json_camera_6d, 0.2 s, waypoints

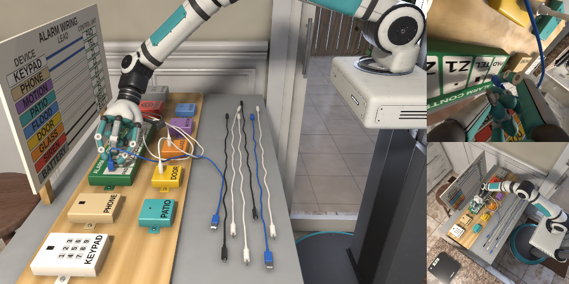R -256 38 879, -20 95 -24, -52 -31 -80, 21, tips 0 32 89, 18 -8 148, -3 -8 126, -9 12 146, 17 5 104. Base. Camera 1377, -1 -87 -49
{"arm": {"position": [-0.256, 0.038, 0.879], "rotation": [0.832, 0.035, -0.553, -0.518, -0.308, -0.798], "gripper": 0.021, "thumb": [0.000, 0.032, 0.089], "index": [0.018, -0.008, 0.148], "middle": [-0.003, -0.008, 0.126], "ring": [-0.009, 0.012, 0.146], "little": [0.017, 0.005, 0.104]}, "base": [0.000, 0.000, 0.000]}

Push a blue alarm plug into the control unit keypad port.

{"arm": {"position": [-0.258, 0.036, 0.876], "rotation": [0.811, -0.081, -0.579, -0.573, -0.311, -0.758], "gripper": 0.026, "thumb": [0.000, 0.028, 0.100], "index": [0.016, -0.006, 0.147], "middle": [-0.011, -0.015, 0.112], "ring": [-0.009, 0.013, 0.147], "little": [0.020, 0.007, 0.094]}, "base": [0.000, 0.000, 0.000]}
